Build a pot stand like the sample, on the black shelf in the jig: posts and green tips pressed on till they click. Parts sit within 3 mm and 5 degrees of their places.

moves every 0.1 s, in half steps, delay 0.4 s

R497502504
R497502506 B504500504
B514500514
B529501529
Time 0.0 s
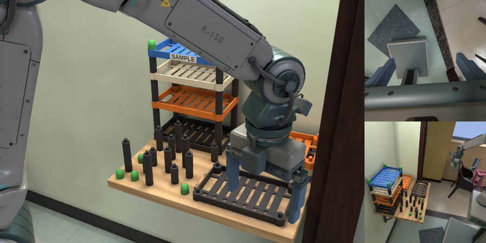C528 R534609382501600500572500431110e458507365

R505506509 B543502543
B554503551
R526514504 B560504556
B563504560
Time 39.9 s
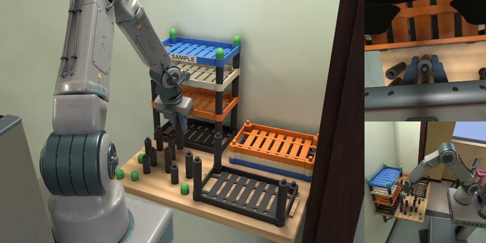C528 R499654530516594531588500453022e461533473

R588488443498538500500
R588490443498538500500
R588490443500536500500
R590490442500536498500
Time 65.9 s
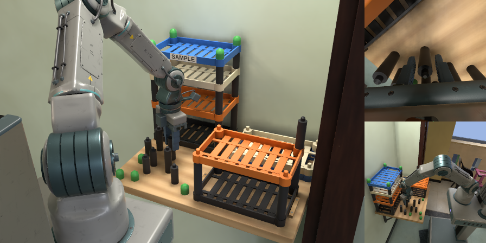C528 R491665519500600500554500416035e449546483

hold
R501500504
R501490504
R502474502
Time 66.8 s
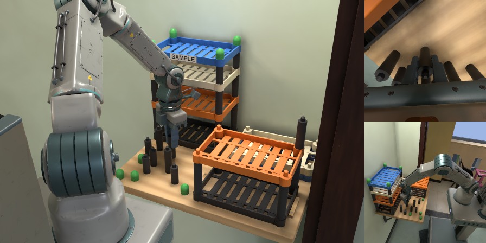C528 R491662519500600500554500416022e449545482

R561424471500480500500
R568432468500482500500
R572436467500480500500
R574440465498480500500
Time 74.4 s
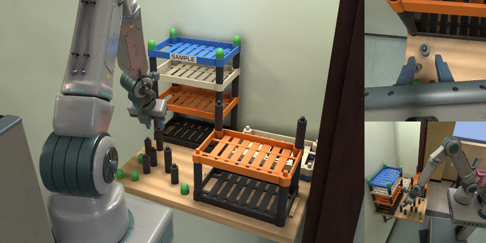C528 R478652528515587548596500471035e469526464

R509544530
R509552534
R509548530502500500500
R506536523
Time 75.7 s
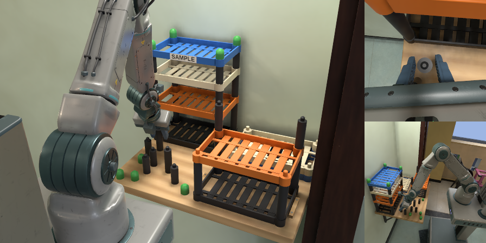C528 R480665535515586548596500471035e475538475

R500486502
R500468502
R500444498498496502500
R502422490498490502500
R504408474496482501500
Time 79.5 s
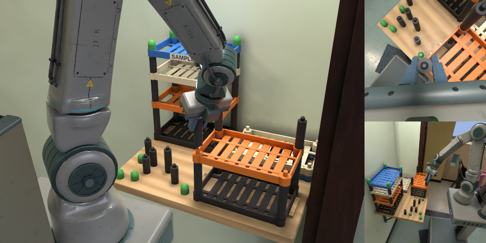C528 R509621470481587546592500538022e476506414

R502526502
R502524502
R501526504
R501530504
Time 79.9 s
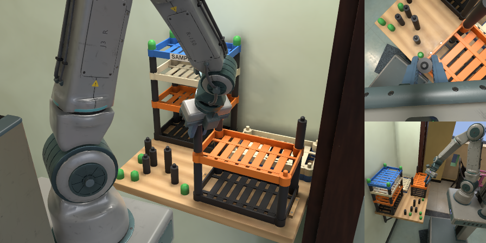C528 R509626470481587546592500538022e481507417

R501532504
R501530504498500500500
R501514504
R504496503
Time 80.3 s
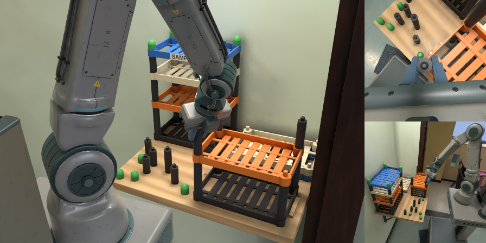C528 R509628470481586547592499539022e483508418

R504492503
hold
hold
R504500501
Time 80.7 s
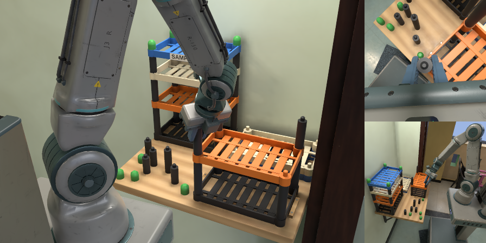C528 R509628470481586547592499539022e483508418

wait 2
R504506501
R504510501500500498513
R504510501
hold
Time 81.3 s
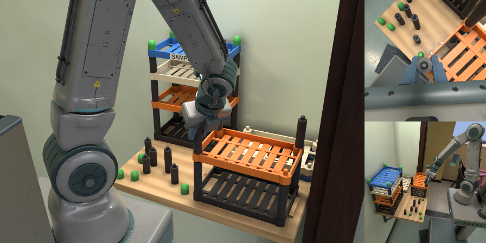C528 R509627470480586546592500538022e482508417

hold
R502500500
R505490497
R508478489
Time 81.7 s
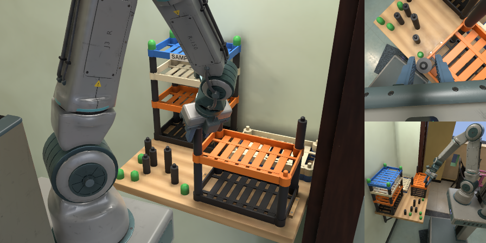C528 R509628470481586547592500538035e483508418

R511468483
R511462482
R505462495
R499468516498500500500
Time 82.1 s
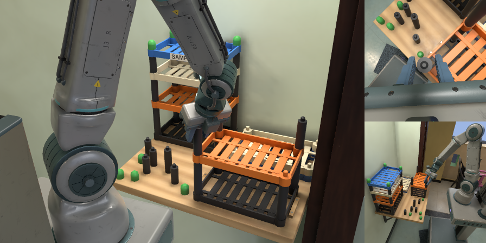C528 R509627470481586547592499539035e482508417

R489480543496502499500
R476492563494506499500
R464514575490508496500
R457538578488510496500
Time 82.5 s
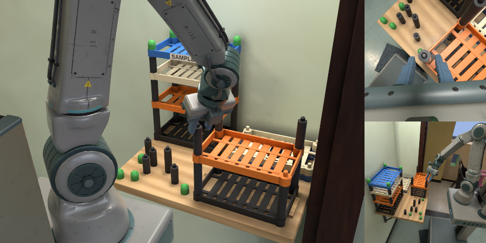C528 R511619466481586547592499538035e475505413

R454560570488510498500
R454574559490510498500
R456584550490510496500
R461588544490512496500
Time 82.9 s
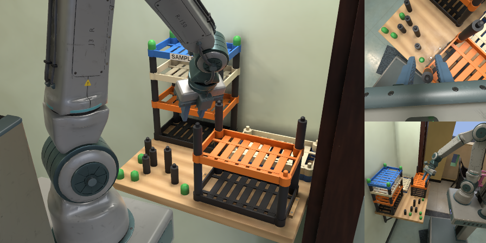C528 R505617478484589544594499535035e473505415

R470584538492510499500
R477574533494508499500
R486556526
R493538521500502502500
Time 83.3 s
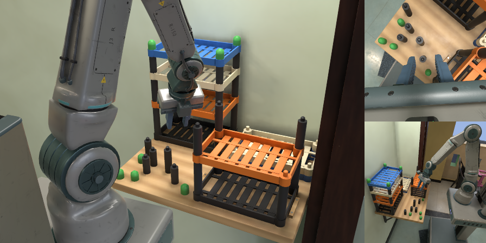C528 R495632491489592538596500528035e481510428

R500518514
hold
hold
hold
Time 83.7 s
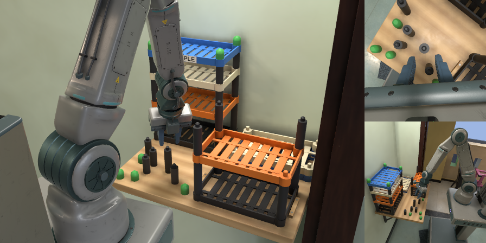C528 R489648496493594534597499523035e488518443

hold
R499500508
hold
hold
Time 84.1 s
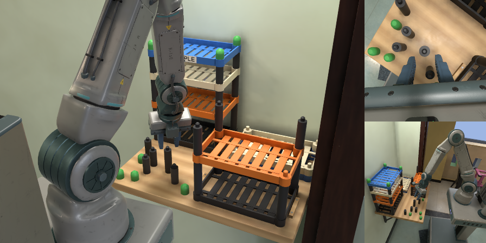C528 R489651497492594534598500522035e491520444

hold
R500514512
R499530518
R498548524498502500500
R498554524
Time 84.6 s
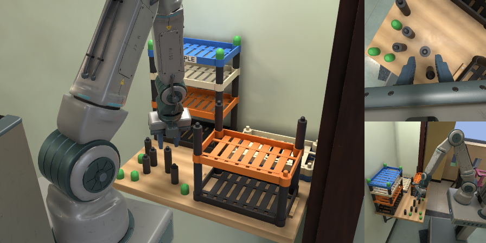C528 R489651497492594534597500522035e491520444

R497550522
R499538518
R498522512
R501510508
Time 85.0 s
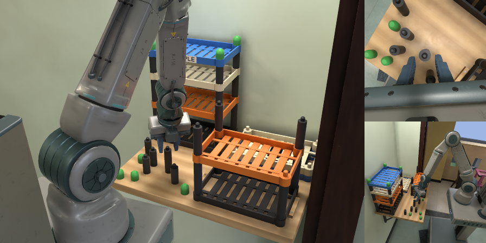C528 R489657499493594534598500522035e496525449

hold
hold
R501502506500500500465
hold
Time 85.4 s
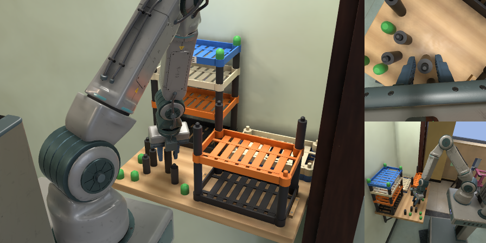C528 R488665502493594533598500522035e504533453

hold
hold
R499500504
R499486504
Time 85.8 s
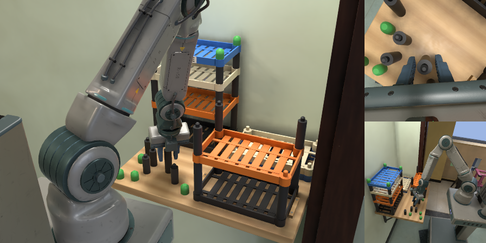C528 R488665502493594534598499522030e504533453

R501468504
R508444501
R512426498500498502500
R522412487498494502500
R534406477498490500500
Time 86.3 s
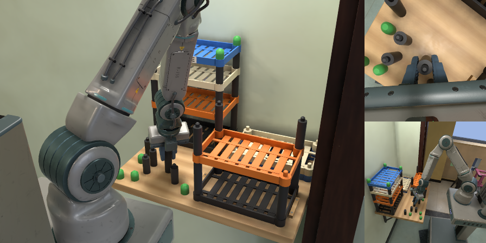C528 R488664502493594534598499522022e503532453

R545408469500488500500
R557416462500484502500
R565426458500482502500
R570434453500482500500
